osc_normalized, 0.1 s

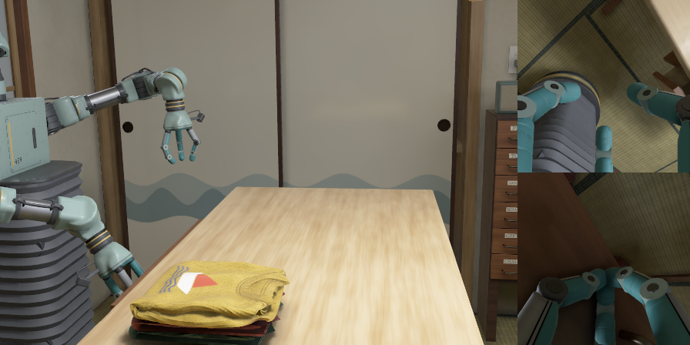R 587 -368 722, 55 -1 -83, -41 87 -28, 0, tips 0 -4 146, 6 5 147, -5 5 146. L 508 222 949, 9 -1 -100, 98 -17 9, 52, tips 0 34 146, 29 -17 147, -30 -17 147. Base. Camera 1127 -1636 1290, -19 96 -20, 98 19 -3

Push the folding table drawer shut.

[0.011, -0.002, -0.003, 0.000, 0.000, 0.000, 0.58, 0.000, 0.000, 0.000, 0.000, 0.000, 0.000, 0.000, 0.000, 0.000, 0.000, 0.000, 0.000, 0.000, 0.000, 0.000, 0.27, 0.000, 0.000, 0.000, 0.000, 0.000, 0.000, 0.000, 0.000, 0.000, 0.000, 0.000, 0.000]
